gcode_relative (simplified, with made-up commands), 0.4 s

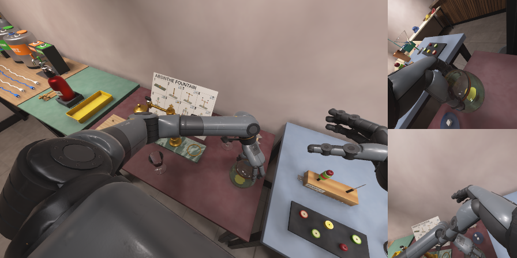R 448 -95 510, 22 91 -34, 97 -21 7, 96, tips 17 -13 122, 29 106 123, 6 107 125, -18 107 121. L 481 0 155, 0 0 -100, 41 91 0, 83, tips 16 3 124, 28 -98 126, 6 -95 125, -13 -40 59. Camera 115 40 781, 53 33 -78, 53 -85 0

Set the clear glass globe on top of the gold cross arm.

T1 G91 G1 X0.0 Y-0.1 Z0.0
T2 G91 G1 X0.4 Y4.3 Z24.8 A0.1 B0.1 C5.5 S68.7
T2 M100 (ring) -0.1 -1.5 -2.6
